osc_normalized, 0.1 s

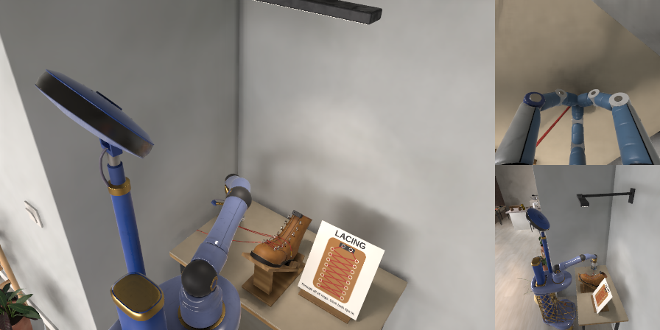R 587 304 820, 0 0 -100, 100 0 0, 0, tips 0 -7 134, 5 4 134, -6 4 134. Base. Camera -517 -618 2174, 65 50 -57, 62 -79 2

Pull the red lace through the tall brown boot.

[0.002, 0.022, -0.007, 0.000, 0.000, 0.000, 1.00, 0.000, 0.000, 0.000, 0.000, 0.000, 0.000, 0.000, 0.000, 0.000, 0.000, 0.000, 0.000]
